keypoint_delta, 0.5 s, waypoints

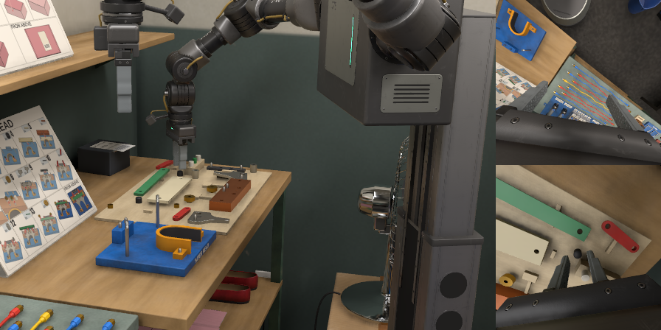R -181 618 2129, -1 100 0, -43 0 90, 33. L -193 243 1210, 0 100 0, 16 0 -99, 110. Base. Camera 665, 1 28 96, 100 -3 0

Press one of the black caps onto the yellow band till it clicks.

R501522499500499500501499500 L500500500 B500500500
